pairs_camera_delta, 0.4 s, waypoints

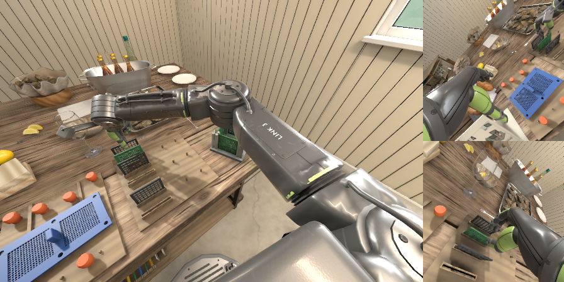R -328 8 565, 1 69 73, -62 -57 54, 20, tips 15 30 124, 23 65 126, 6 64 125, -10 40 66, -22 39 59. L -513 122 189, 0 70 71, 42 65 -64, 96, tips 15 12 123, 21 -106 124, 4 -106 125, -13 -107 122, -28 -104 102. Base. Camera 545, 0 -71 -71

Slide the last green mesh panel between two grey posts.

R: position x=-2 y=+20 z=+18 rotation rx=+0.1 ry=+0.2 rz=+0.3 grip=-1 thumb thumb_x=+0 thumb_y=+0 thumb_z=+0 index index_x=+0 index_y=+0 index_z=+0 middle middle_x=+0 middle_y=+0 middle_z=+0 ring ring_x=+0 ring_y=+0 ring_z=+0 little little_x=+0 little_y=+0 little_z=+0 | L: position x=+0 y=+0 z=+0 rotation rx=+0.0 ry=-0.1 rz=+0.1 | base forward=+0 left=+0 turn_left=+0.0
